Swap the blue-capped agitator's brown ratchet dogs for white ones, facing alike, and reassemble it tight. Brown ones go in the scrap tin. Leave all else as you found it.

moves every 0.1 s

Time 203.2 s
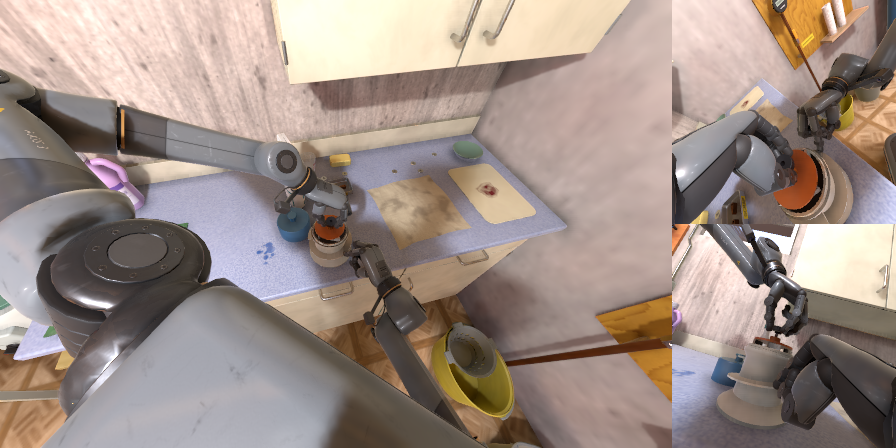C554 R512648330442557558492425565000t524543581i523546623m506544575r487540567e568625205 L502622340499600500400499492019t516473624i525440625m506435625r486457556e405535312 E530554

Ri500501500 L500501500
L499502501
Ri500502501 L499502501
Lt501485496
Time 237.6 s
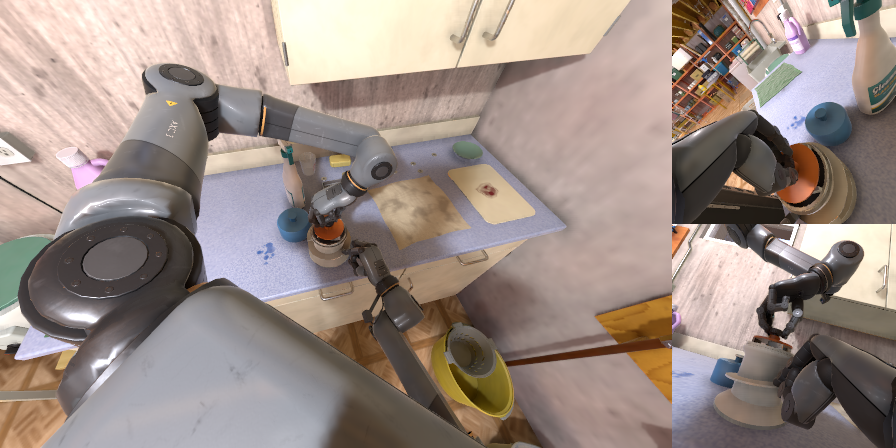C554 R511649332440555559492424564000t524544581i524550625m506544575r487540567e566625207 L499624344499600499599501513018t518473623i525440625m506436625r487458557e446546339 E530554

L502501500501527499500
L502501500500527499500
L502501500500528499500
L502501500500527499500
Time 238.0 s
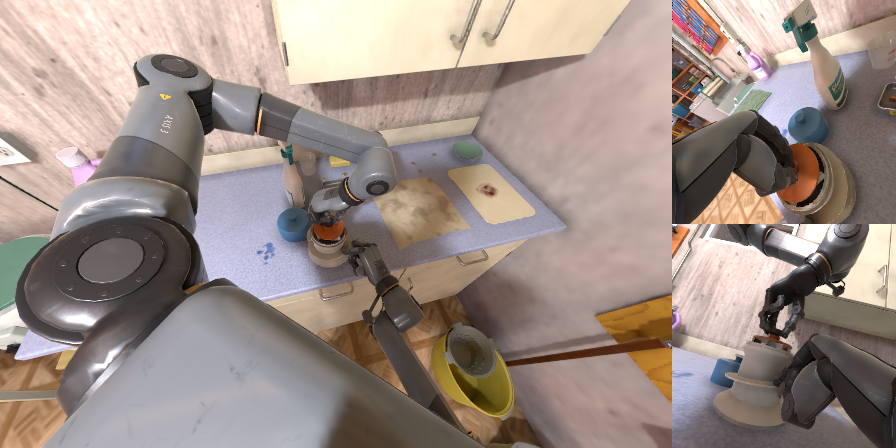C554 R511649332440555559492424564000t524544581i524550625m506544575r487540567e566625207 L499624344499600500596501473018t517473623i525439625m506436625r487458557e445543339 E530554

L502501500500527499500
L502501500500527499500
L502501499500527499500
L502501499500527499500
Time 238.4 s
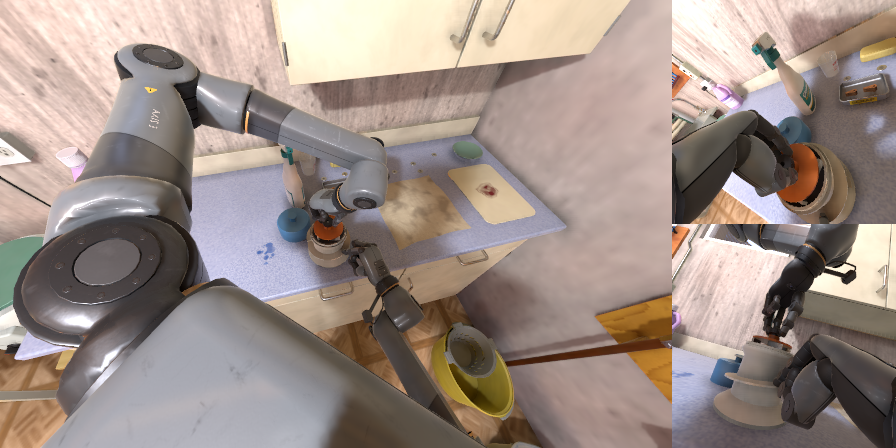C554 R511649332440555558492424564000t524544581i524550625m506544575r487540567e566625207 L500624344499600500578501438018t517473623i525439625m506436625r487458557e442540338 E530554

L502501499500528499500
L502501499500528499500
L502500499500527499500
L502500500500527498500
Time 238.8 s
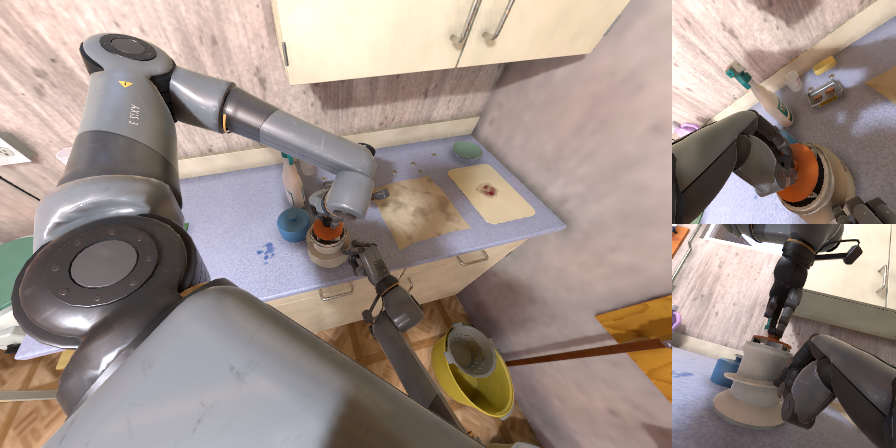C554 R511649332440555558492424564000t524544581i524550625m506544575r487540567e566625207 L500624344498600500547501412018t517473623i525440625m506436625r487458557e436537335 E530554

L501501500500527498500i499512495m500514493r500499499
L501500499500527499500
L501500499500527499500
L501500500499527499500
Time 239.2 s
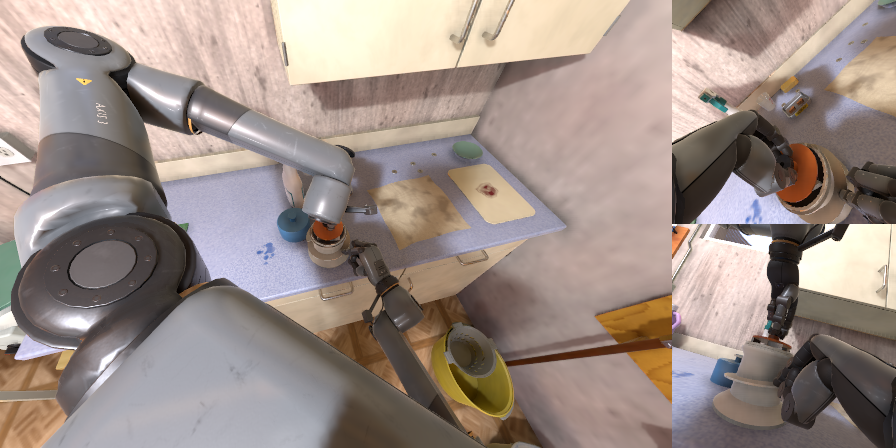C554 R511649332440555558492424564000t524544581i524550625m506544575r487540567e566625207 L500625344499600501513501401018t516473623i525440624m506436624r486457556e426534330 E530554

L501500500499527499500
L501500500500526499500
L500500499500526499500
L500499500500520499500
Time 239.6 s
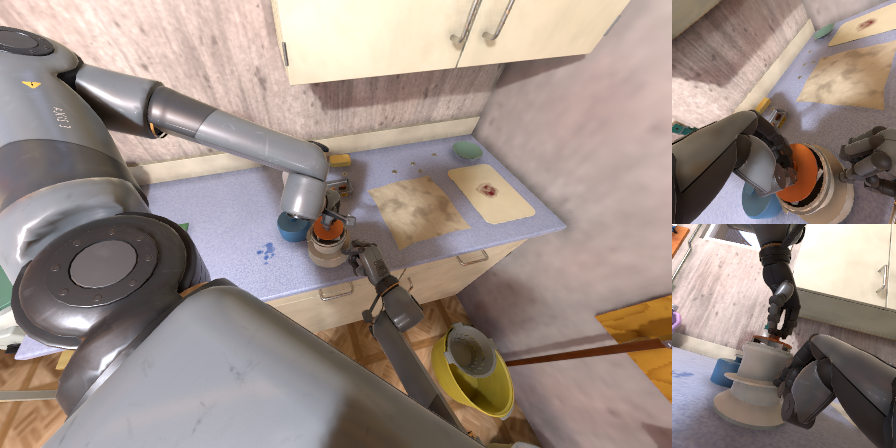C554 R511649332440555558492424564000t524544581i524550625m506544575r487540567e566625207 L500625343500600501470501405018t516473623i525440624m506436624r486457556e416532323 E530554

Ri500495498
hold
hold
hold
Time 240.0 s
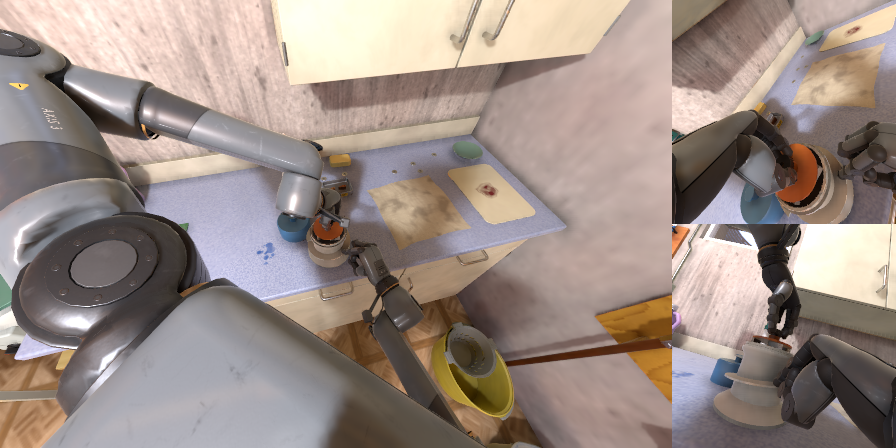C554 R511649332440555558492424564000t524544581i524550625m506544575r487540567e566625207 L500625343500600501466501406018t516473623i525440624m506436624r486457556e414532320 E530554

Lt504475491i499511496m500514494
hold
hold
hold
hold
